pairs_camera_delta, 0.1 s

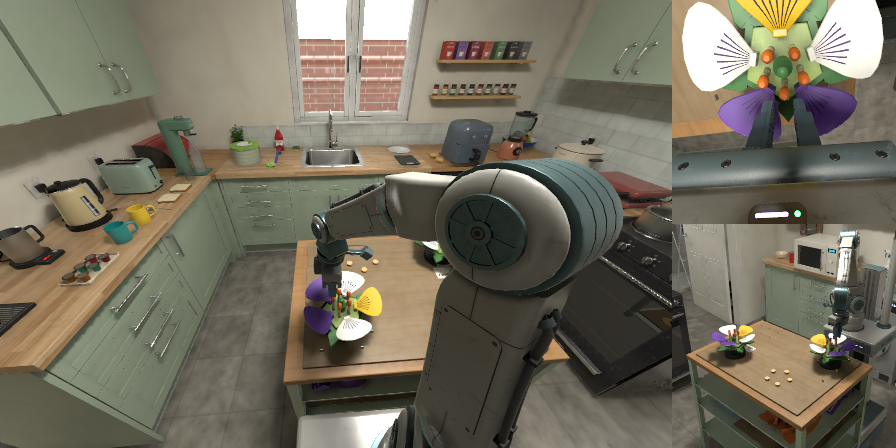R -11 182 630, 0 81 59, 2 59 -81, 20. Base. Camera 707, 0 -81 -59

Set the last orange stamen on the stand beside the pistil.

position x=-2 y=-38 z=-28 | base forward=+0 left=+0 turn_left=+0.0
